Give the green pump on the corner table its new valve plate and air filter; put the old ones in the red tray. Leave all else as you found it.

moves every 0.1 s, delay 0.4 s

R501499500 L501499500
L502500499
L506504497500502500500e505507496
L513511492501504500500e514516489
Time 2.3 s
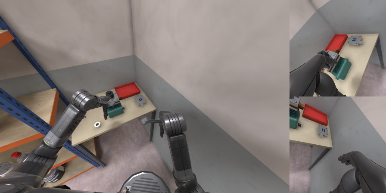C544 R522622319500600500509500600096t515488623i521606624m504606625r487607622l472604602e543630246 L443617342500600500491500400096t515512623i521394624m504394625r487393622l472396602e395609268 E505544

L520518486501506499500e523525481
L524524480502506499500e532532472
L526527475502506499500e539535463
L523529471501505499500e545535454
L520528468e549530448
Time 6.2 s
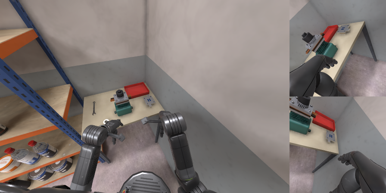C544 R522622319500600500509500600096t515488623i521606624m504606625r487607622l472604602e545630250 L457641316500600500483500401096t515512623i521394624m504394625r487393622l472396602e434632227 E505544

B508525582
B508526585
B508526586
B507526586
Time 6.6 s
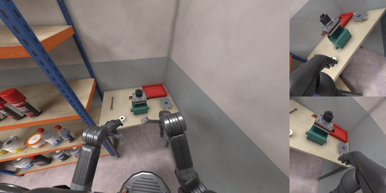C544 R522622319500600500509500600096t515488623i521606624m504606625r487607622l472604602e544630250 L457641316500600500483500401096t515512623i521394624m504394625r487393622l472396602e433632227 E505544

B507525584
B507525582
B508524578
B507522574
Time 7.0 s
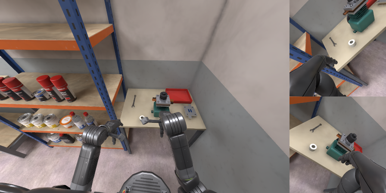C544 R522622319500600500509500600096t515488623i521606624m504606625r487607622l472604602e544630250 L457641316500600500483500401096t515512623i521394624m504394625r487393622l472396602e433632226 E505544

B507520569
B506519563
B506517555
B505514546
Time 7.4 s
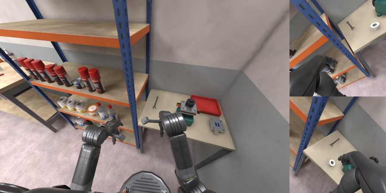C544 R522622319500600500509500600096t515488623i521606624m504606625r487607622l472604602e545630250 L457641316500600500483500401096t515512623i521394624m504394625r487393622l472396602e434632227 E505544

B504511538
B503509529
B502506519
B501503510
